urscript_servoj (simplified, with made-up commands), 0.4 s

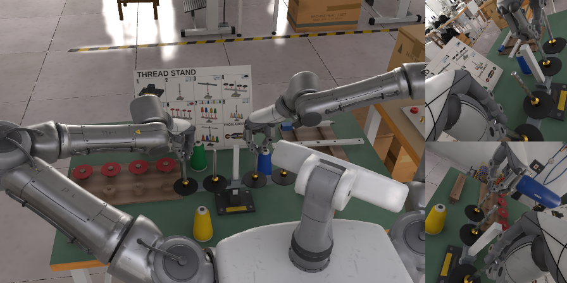R joints 113 60 -101 124 98 -33 18, 555 -28 224, 0 -1 -100, 37 93 -1, 0, tips 18 44 134, 27 59 135, 7 59 134, -11 45 62. L joints 110 82 -105 135 79 -40 43, 552 188 223, -1 1 -100, -77 64 1, 0, tips 17 -43 133, 25 -57 134, 6 -59 135, -11 -45 62. Torso joints 559. Base. Camera -358 210 1028, 76 -9 -64, -12 -99 -1
right: servoj([1.9697, 1.0419, -1.7600, 2.1675, 1.7095, -0.5696, 0.3181])
right: rq_move(255)
right: set_thumb([0.018, 0.044, 0.134])
right: set_index([0.027, 0.059, 0.135])
right: set_middle([0.007, 0.059, 0.134])
right: set_ring([-0.011, 0.045, 0.062])
left: servoj([1.9160, 1.4298, -1.8308, 2.3609, 1.3702, -0.7061, 0.7566])
left: rq_move(255)
left: set_thumb([0.017, -0.043, 0.133])
left: set_index([0.025, -0.057, 0.134])
left: set_middle([0.006, -0.059, 0.135])
left: set_ring([-0.011, -0.045, 0.062])
set_torso([0.559])
set_base([0.000, 0.000, 0.0000])

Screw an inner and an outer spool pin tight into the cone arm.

right: servoj([2.0269, 0.9988, -1.8568, 2.3093, 1.1075, -0.8158, 1.4198])
right: set_thumb([0.018, 0.054, 0.130])
right: set_index([0.025, 0.053, 0.133])
right: set_middle([0.007, 0.055, 0.132])
right: set_ring([-0.011, 0.046, 0.061])
left: servoj([1.7186, 1.3847, -1.5079, 2.1166, 2.1007, -0.8302, -0.3755])
left: rq_move(254)
left: set_thumb([0.017, -0.051, 0.131])
left: set_index([0.024, -0.053, 0.133])
left: set_middle([0.006, -0.054, 0.132])
left: set_ring([-0.011, -0.047, 0.061])
